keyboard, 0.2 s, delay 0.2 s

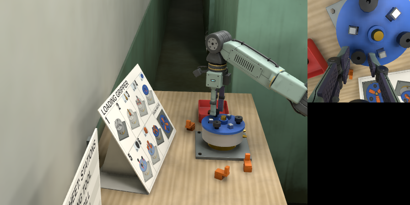R 221 665 1458, 1 100 -1, -43 0 -90, 34. Base. Camera 1656, 0 40 92, 100 0 0

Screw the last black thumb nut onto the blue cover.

> f1 s1 q24
